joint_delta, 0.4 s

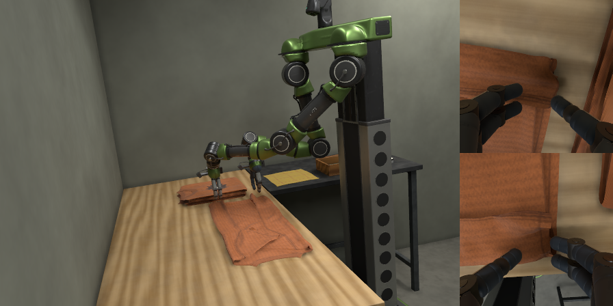R joints 18 -19 127 43 -111 93, 330 -229 68, 0 0 -100, -10 -100 0, 32, tips 0 -25 146, 12 24 147, -12 24 147. L joints -42 41 49 34 -67 119, 530 -262 64, 0 1 -100, -10 -99 -1, 32, tips 0 25 145, 12 -24 146, -12 -23 147. Torso joints 648. Base. Camera 963 1560 646, -27 -94 -20, -95 30 -12

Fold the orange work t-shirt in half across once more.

R497492465490533472501t500500500i500500500m500500500 L501512440513540469499t500499500i500500500m500500500 B500500500
